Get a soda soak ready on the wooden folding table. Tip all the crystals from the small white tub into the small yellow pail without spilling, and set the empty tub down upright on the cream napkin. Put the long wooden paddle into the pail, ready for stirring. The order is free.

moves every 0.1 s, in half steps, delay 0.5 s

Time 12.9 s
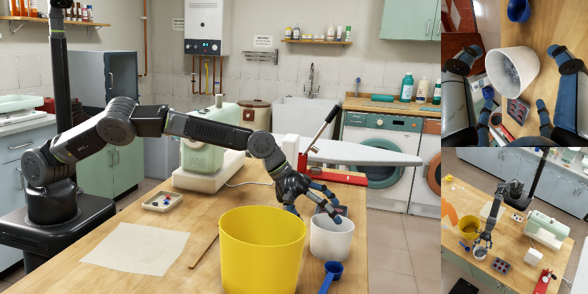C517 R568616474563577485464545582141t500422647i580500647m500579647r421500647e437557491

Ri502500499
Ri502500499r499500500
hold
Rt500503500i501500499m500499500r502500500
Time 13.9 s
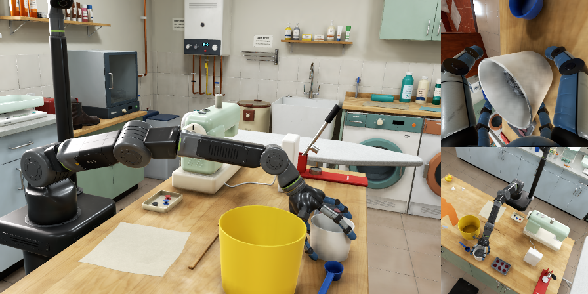C517 R576624472563576485464546581134t500425647i575500647m500576647r425500647e446573494

Rt500503500i495500500m500495500r505500500
Rt500501500i495500500m500495500r505500500
Rt500498500i500501500m500495500r501500500
Rt500501500i499500500m500499500r502500500
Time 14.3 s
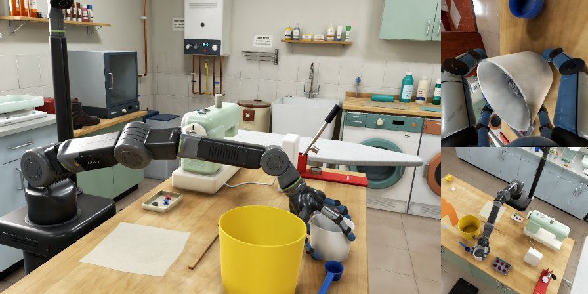C517 R577625472563576485464546581123t500429647i569500647m500569647r432500646e446574494

Rt500507501i490500501m500492501r509500501
Rt500514500i482500500m500484500r518500500
Rt500516501i476500500m500478500r523499500
Rm501478499
Rm501477499r518499499
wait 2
R494486500
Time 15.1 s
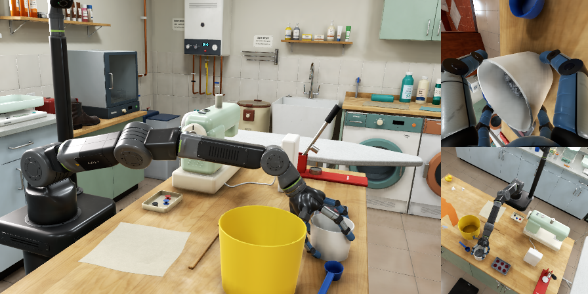C517 R577625472563576485464546581116t500432647i565500647m499564647r436501646e446574494

R487464502499502499500
R479434500497500500500
R470406497493496502500r517497500
R460388488485488505500
R449378478476482508500
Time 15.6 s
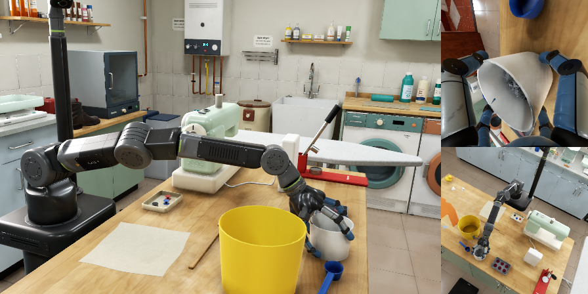C517 R577624472563576485464546581115t500432647i565500647m500564647r438501646e447574494

R442376463469476513500
R435380452465472514500
R430390437461468516500t500517500i476500498m500475498r522499499
R426402424458466516500
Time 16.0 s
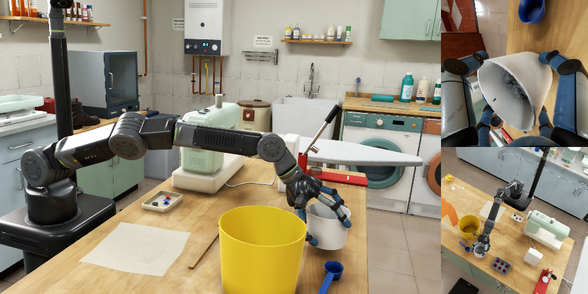C517 R573614471563576484463547580115t500433647i564500647m500564647r439501646e444567493

R422420410457464518500
R422436399457464518500
R420454389457464518500e441460470
R421468385455466516500
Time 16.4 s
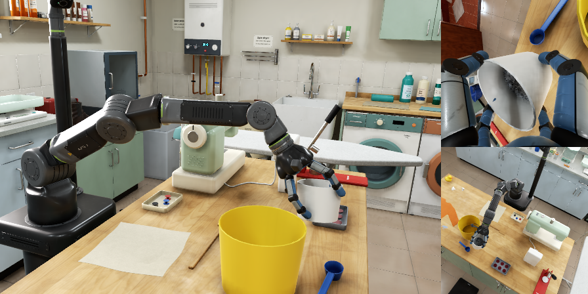C517 R562592464560577478447558561115t500433647i564500647m500564647r439501646e434553490

R422482381457466518500
R423494376458468516500
R428500380461470516500
R434502388464472513500
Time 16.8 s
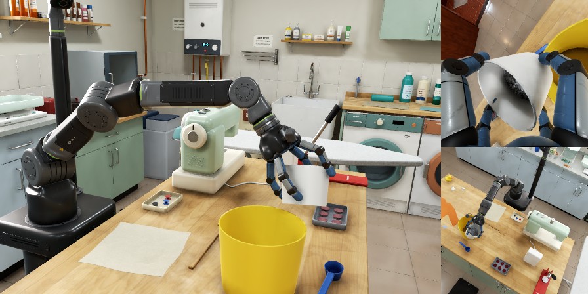C517 R549580448557577471431564533114t500434647i564500647m499564646r439502646e424545485

R448502412471476511500
R462504435478482510500
R478502464
hold
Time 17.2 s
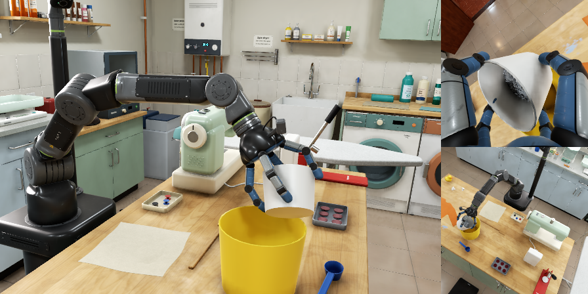C517 R537578430556575464422562507114t500434647i564500647m499564646r439502646e417542481

hold
R500498500
hold
hold
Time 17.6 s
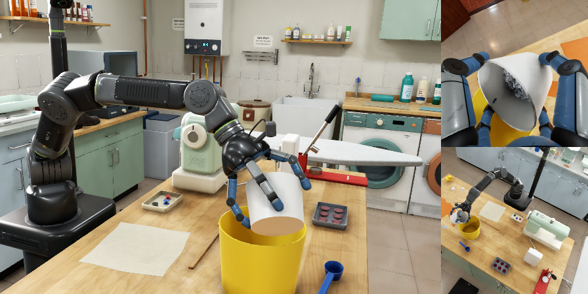C517 R529578415557572460419556486114t500435647i564500647m499564646r439502646e409540476

hold
hold
hold
hold
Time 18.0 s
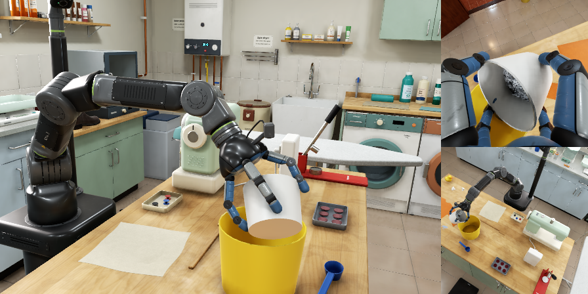C517 R528579414556572460418556485114t500435647i564500647m499564646r439502646e408541475

hold
hold
hold
hold
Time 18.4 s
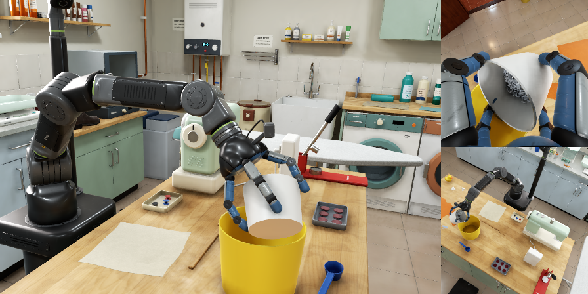C517 R528579414556572460418556485114t500435647i564500647m499564646r439502646e408541475

hold
hold
hold
hold
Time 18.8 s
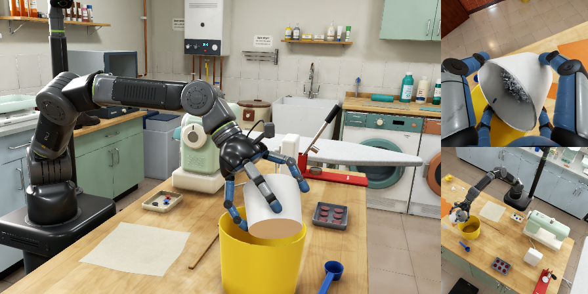C517 R528579414556572459418556485114t500435647i564500647m499564646r439502646e408541475

hold
hold
hold
hold
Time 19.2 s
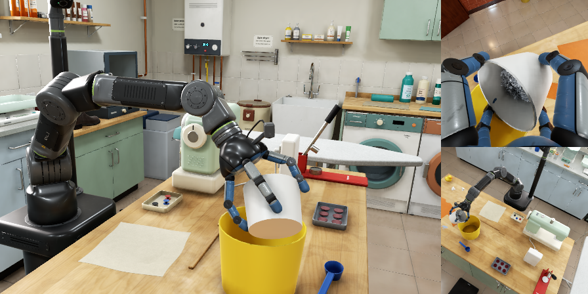C517 R528578414556572459418556485114t500435647i564500647m499564646r439502646e408541475

hold
hold
hold
hold
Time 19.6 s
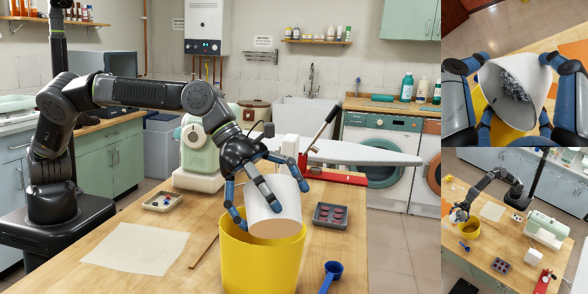C517 R528579414556572459418556485114t500435647i564500647m499564646r439502646e408541475

hold
hold
R501500501494492503500
R504500504488484508500
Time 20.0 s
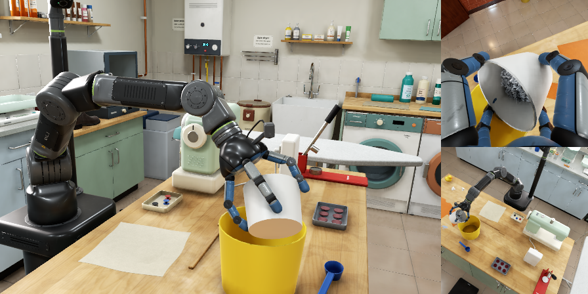C517 R528578414556572460418556485114t500435647i564500647m499564646r439502646e408541475

R509504508475472515500
R513504509467462521500
R516506512460452526500
R518504513457448529500
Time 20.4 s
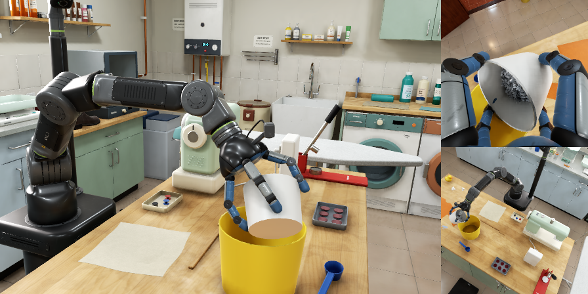C517 R528578414556572460418555484114t500435647i564500647m499564646r439502646e408541475

R518504516456448528500
R518504516456448528500
R515504516456450528500
R515502519456450525500
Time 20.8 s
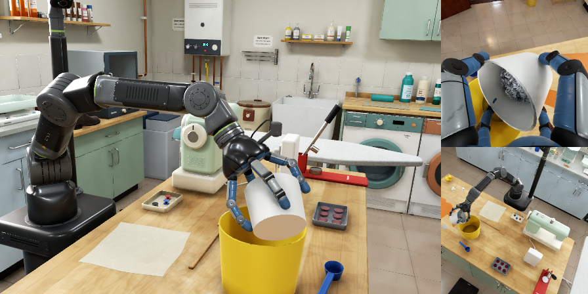C517 R530579415557571459418542460114t500435647i563500647m499564646r439502646e409542474

R514502521456452525500
R512502519456454522500
R511502521457458518500
R507504520457462515500
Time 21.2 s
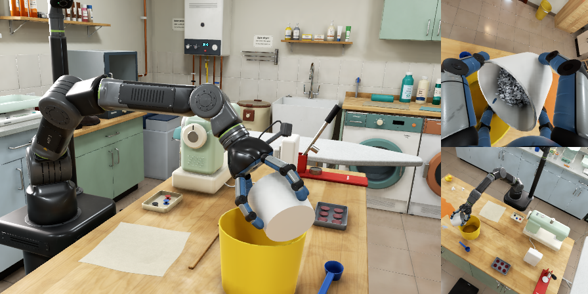C517 R533580418558570458431515430114t500434647i563500647m499564646r439502646e410543474

R505504521458466511500
R502504521459470509500
R499500518461474505500
R497500519462478500500
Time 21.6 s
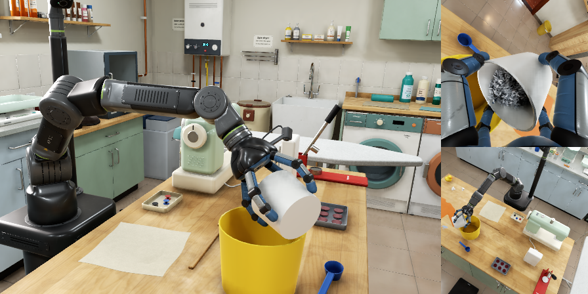C517 R535581421560567457452487413114t500434647i563500647m499564646r439502646e410542474

R495498517463482496500
R492500517466484493500
R492498517466486490500
R489498515468488490500
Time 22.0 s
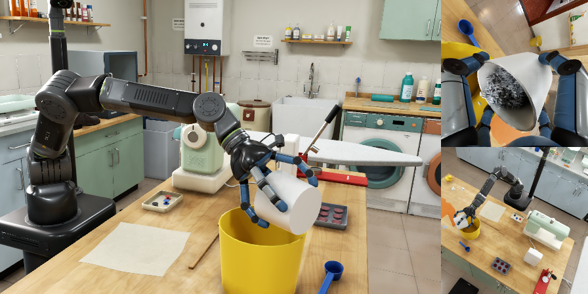C517 R536581424564561453468466412114t500434647i563500647m499564646r439502646e408540476

R491498516470492489500
R489500512474494487500
R489500512475496486500
R486500512476496481500
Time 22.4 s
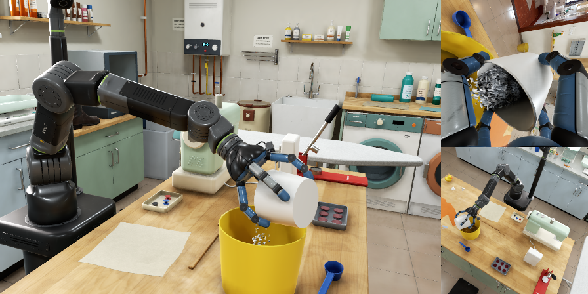C517 R535581427571547448476446419114t500434647i563500647m499564646r439502646e404533483

R487498515475496477500
R485498513475498471500
R487496515474498469500
R484496515476498467500
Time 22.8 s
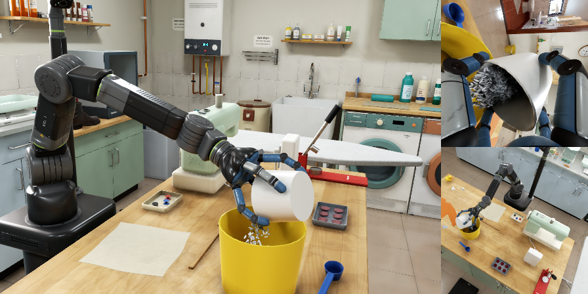C517 R534580429576534444476435428114t500434647i563500647m499564646r439502646e403530487

R485498516477498469500
R485498513480498474500
R492500509486500482500
R494500503492500490500
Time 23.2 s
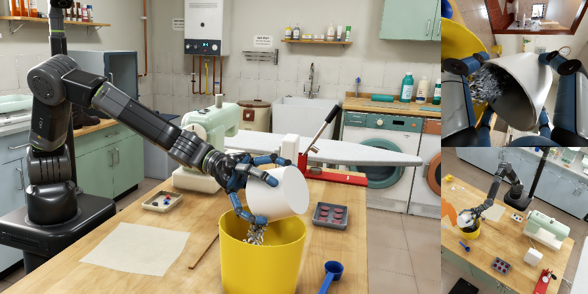C517 R532580431579517442468430436114t500434647i563500647m499564646r439502646e400530484

R499500501
hold
hold
hold
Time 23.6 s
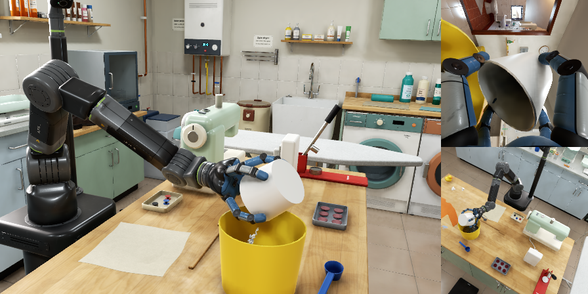C517 R529579433581495442456429445114t500434647i563500647m499564646r439502646e400534478

hold
hold
hold
R493498505509502502500
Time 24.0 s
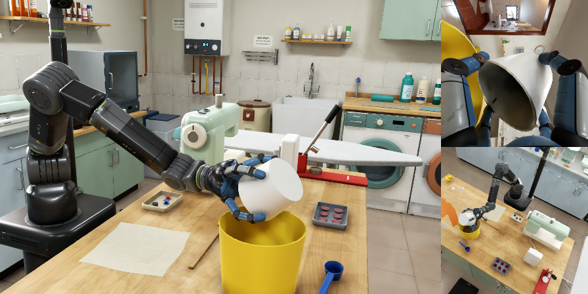C517 R529579433581493442455429446114t500434647i563500647m499564646r439502646e400535477

R485496508520504505500
R472492513540506509500
R461492516556508513500
R460490520559510513500e459442587
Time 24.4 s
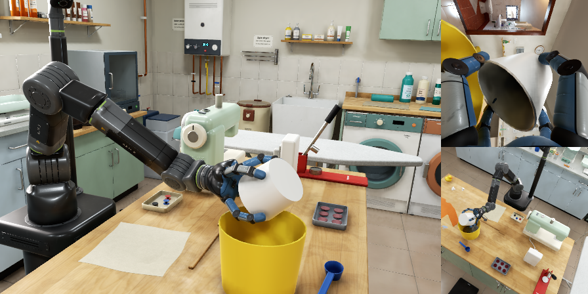C517 R529579433581493442455429446114t500434647i563500647m499564646r439502646e401535477

R463492520554510512500e470450592
R467492519547510510500e480460590
R470492516546510509500e483470579
R468492514544510505500
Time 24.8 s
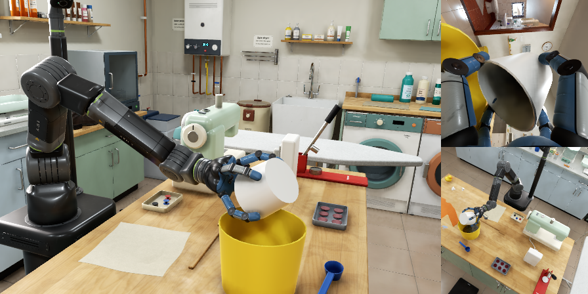C517 R525578435579507439456438435114t500434647i563500647m499564646r439502646e396529484

R470492516544512502500
R468494514541514499500
R468496514541516499500
R468498514540516498500
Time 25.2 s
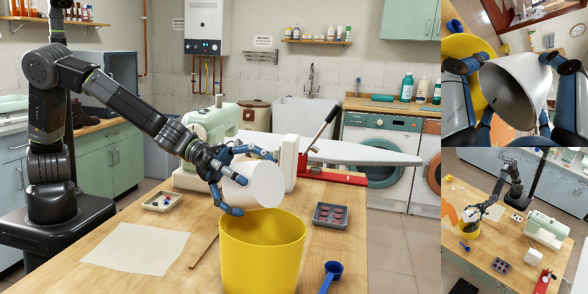C517 R519578438574530440455456422114t500434647i563500647m499564646r439502646e392522498

R463500520546520494500
R452502524557530487500
R443504530564538483500
R450504525556536483500
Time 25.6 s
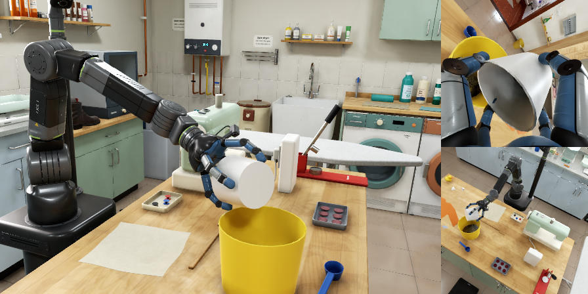C517 R513577440570544444449475417114t500434647i563500647m499564646r439502646e388519506

R463504520542530487500
R474506514529524489500
R476504511524520492500
R476504511521518492500
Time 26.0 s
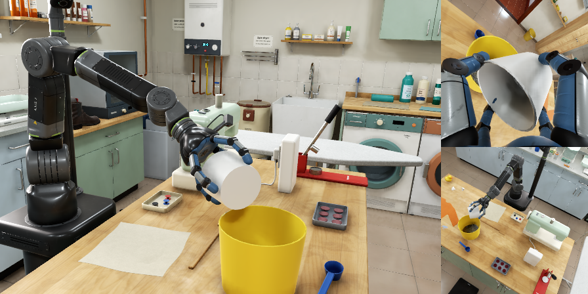C517 R507577443566555448439499421114t500434647i563500647m499564646r439502646e385518509

R475504510522518493500
R478504510524518492500
R479502508521518492500
R482502508518516492500
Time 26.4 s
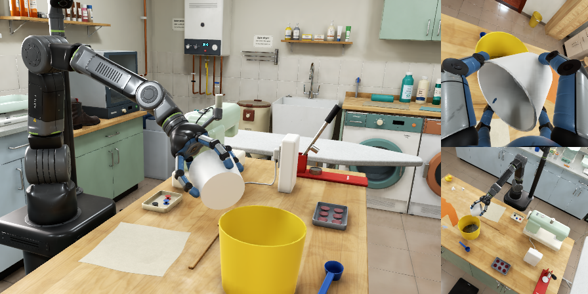C517 R500578447562562451427523436114t500434647i563500647m499564646r439502646e382517517

R482504508515514495500e484498499
R485506508515512495500e483498492
R485506508515510495500e481498491
R482508508515512495500e483500492
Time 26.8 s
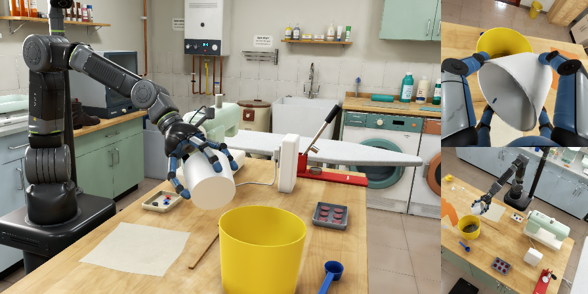C517 R497579448560565453422533447114t500434647i563500647m499564646r439502646e381517520

R482508508517514494500e481500494
R483508506517514494500e483500495
R486506506514512494500e486500495
R486506506513512495500e486500495
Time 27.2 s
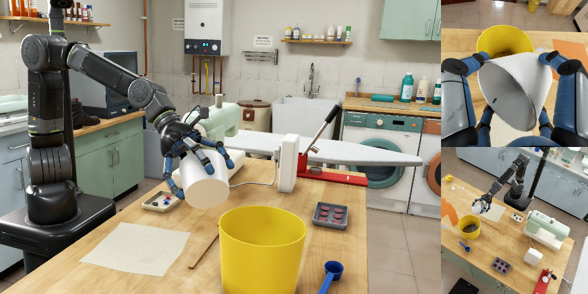C517 R494579450559567454420540456114t500434647i563500647m499564646r439502646e379516521

R485506508513510495500e486500495
R485506508514510496500e486500495
R479510508520514493500e481500494
R467520513531526490500e468500487
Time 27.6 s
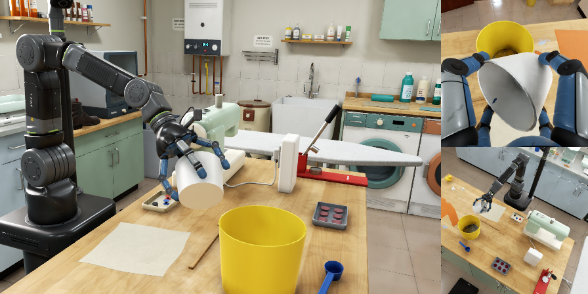C517 R491581451558569456418547466114t500434647i563500647m499564646r439502646e376516520

R451532521543536485500e454502482
R438544527556544480500e439506475
R424560533568554478500e422510464
R411578538578560476500e410518453
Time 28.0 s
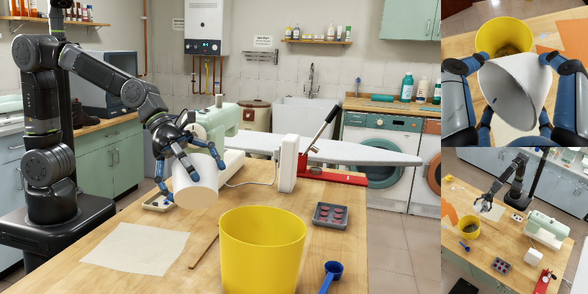C517 R489582452557570458418551474114t500434647i563500647m499564646r439502646e374516519

R406596541582564475500e403526447
R404606540582562475500e402534441
R415614537573556480500e415536439
R433614529557544485500e439534439
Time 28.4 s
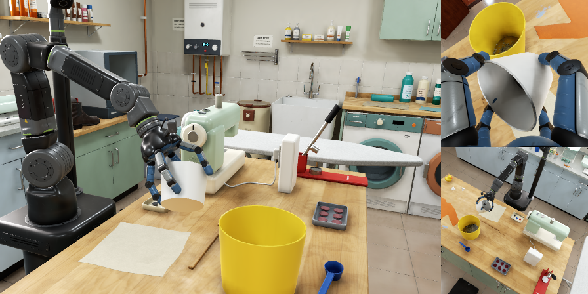C517 R481587456556575465421561505114t500434647i563500647m499564646r439502646e367517517

R457608520538528491500e473524443
R478592512521514495500e501514452
R492570506e515504465
R496546502e519500479
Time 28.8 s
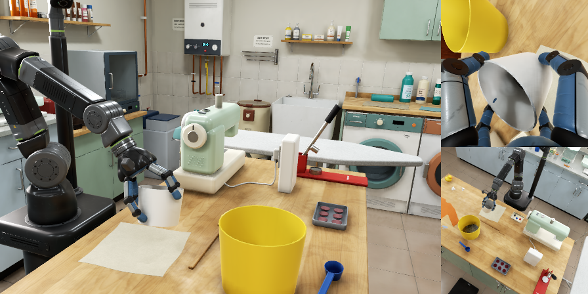C517 R463605463558579482445554564114t500434647i563500647m499564646r439502646e348522506

R499524499e514498491
Re506498497
hold
hold
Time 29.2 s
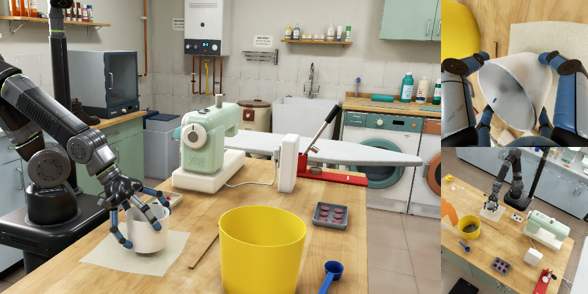C517 R458622466560579489456544578114t500434647i563500647m499564646r439502646e346525498

hold
Rt500510500i484500500m501483500r515499500
R501502501500498500500t500502500i496500500m500496500r504500500e497504492
Rt500499500i501500500m500501500r499500500e494506489
R500500500t500499500i501500500m500501500r499500500
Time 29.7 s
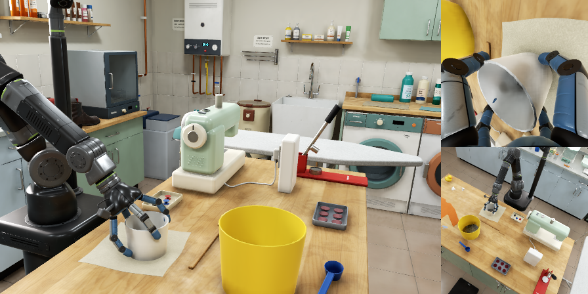C517 R458625466560579489457544578114t500434646i563500647m499564646r439502646e347525496

R500494500t500499500i502500500m500502500r499500500e491506492
R500490500t500498500i502500500m500502500r498500500e487508494
R500490500t500494500i507500500m501506500r491499500e488506495
Rt500492500i509500500m501509500r488498500e493504496
Rt500495500m501507500
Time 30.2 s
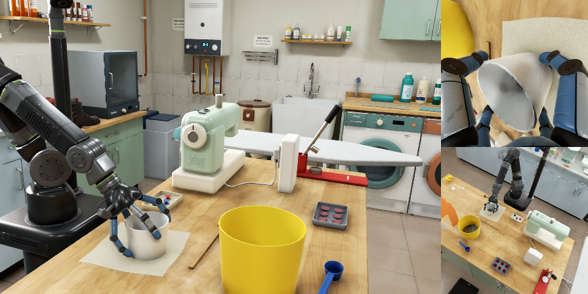C517 R458625466560579489456544578118t500432646i565500647m499566646r437502646e346526495

Rr495499500
hold
hold
hold
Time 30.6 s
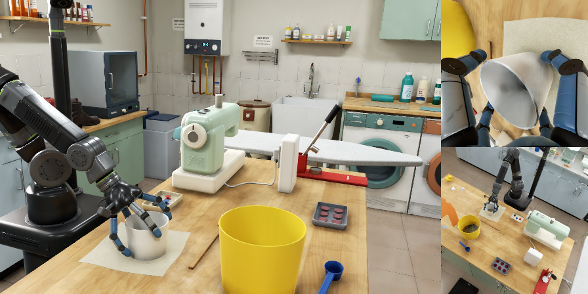C517 R458623466560579489456544578129t500426646i571500647m499572646r429501646e344527494

Ri503500500r498500500
Rt500497501i513500497m500503501r492500499
Rt500493501i522500493m500507501r476500493
Ri532500486m500509500r467499486
Rt500493500m500507500r475499487
Ri515500491r486500491
Ri508500493m500501500r492500494
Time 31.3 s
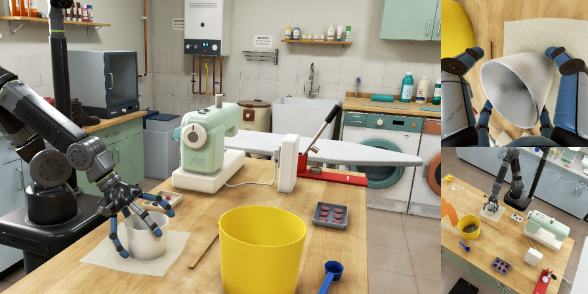C517 R458623466560579489456544578136t500424646i579500646m500576647r422501646e344527494

Ri505500496
hold
R497492500t500506500m500495500
R490478502t500511500m500489500e467514500
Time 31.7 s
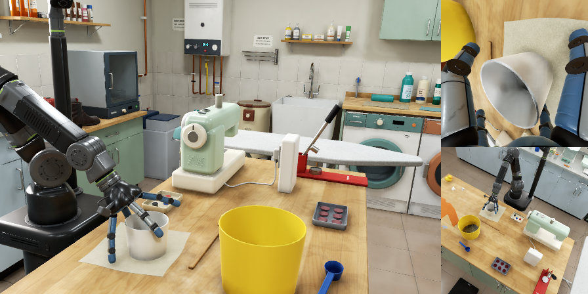C517 R458623466560579489456544578150t500414647i610500633m500586647r391500633e344527494

R482454502500502500500t500511500m500489500e443526503
R478426504t500509499m500490499e425536505
R479404502t500507499m500490499e424540506
R483394504t500505500m500489500e432546495
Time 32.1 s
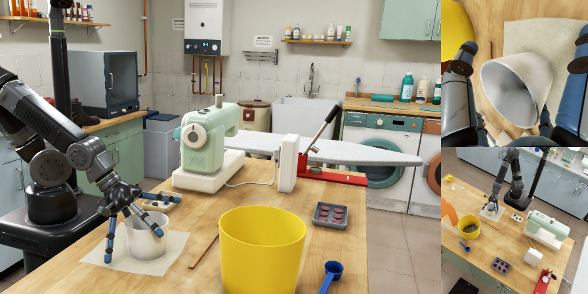C517 R458623466560579489456544578150t500414647i615500629m500586647r385500629e344527494

R489402503t500505500m500488500e447542484
R493422502t500506500m500488500e467532483
R497448500t500508500m500488500e483518490
Rt500508500m500488500e493508496
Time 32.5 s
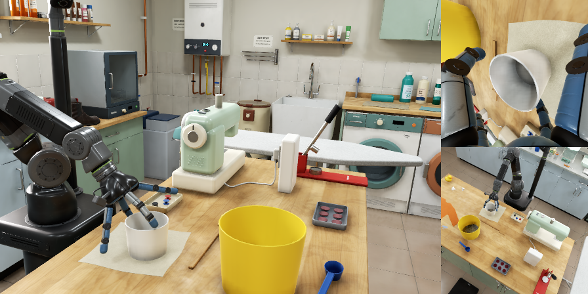C517 R455613467560579489457544578125t500429647i615500629m500570647r385500629e333532495

R500490500t500508500m500488500
Rt500508500m500488496
Rt500508500m500488492
Rt500508500m500488488
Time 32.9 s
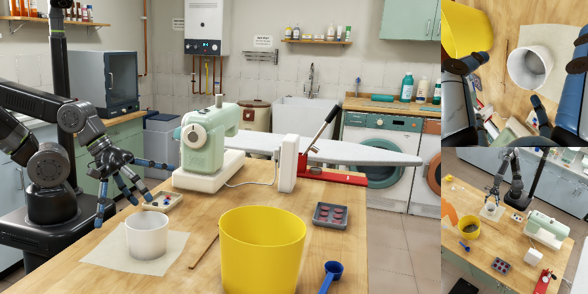C517 R453599467560579489457544578103t500436647i615500629m500556647r385500629e326538493

Rt500511498m500488490
Rt500512494m500489493
Rt500512491m500489497
R499498499t500510490m500494499
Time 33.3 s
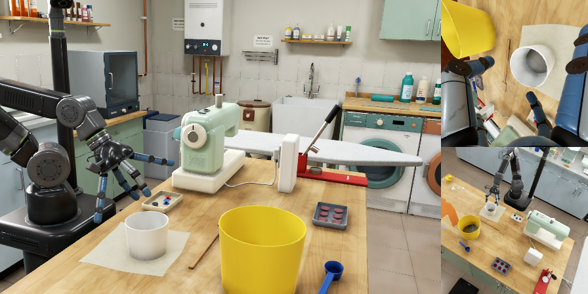C517 R453597467560579489457544578078t500447647i615500629m500541643r385500629e326538493

R498496496497502500500t500512492m500495500
R500488492493502502500t500510495m500497500
R501482487489502503500t500507498m500497500e510484522
R501472484485502505500t500505499e514476529
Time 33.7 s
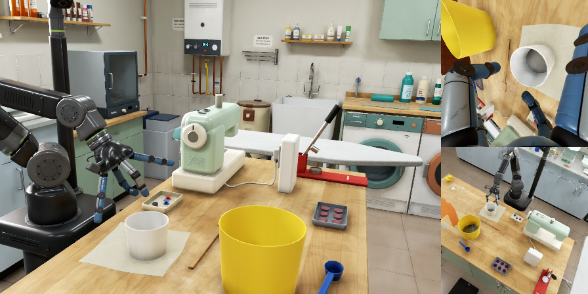C517 R453597467560579489457544578053t500459643i615500629m500528633r385500629e326538493

R500466479482502508500t500504500e519470539
R502458477478502510500e523466546
R503456479475502513500t500504498i499500501m500497498r501500501e531462552
R508452480471502514500t500501500i500499500m501500500r500500499e538460559
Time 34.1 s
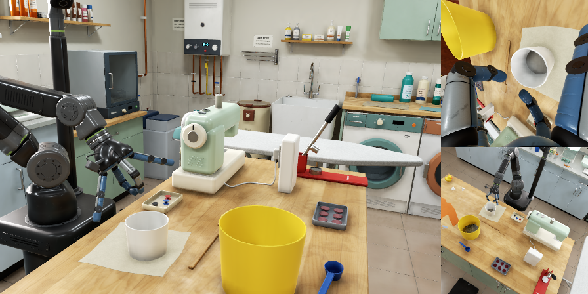C517 R453596466559579486457546577032t500473633i615500629m500522633r385500629e327537494

R510452483468502517500t500501500m500501500e547458561
R516452485468502520500i500500499e557456562
R522456490469500523500r498500498e568458562
R531464496470498527500i501500499r498500498e578458560
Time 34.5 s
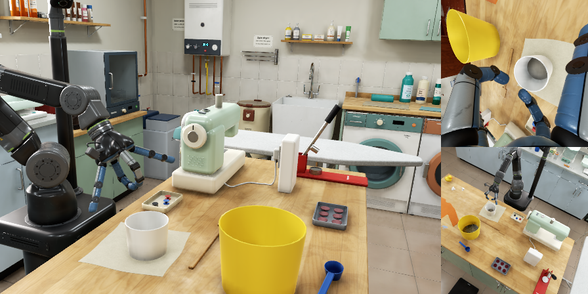C517 R453591463556580477456552573027t500477633i615500629m500521632r385500629e329533499

R540474501472496528500e588462555
R547486505475494531500i503500498e597466548
R553498510478492534500i503500497r498500498e604470540
R559514513483492536500i502500498e610476530
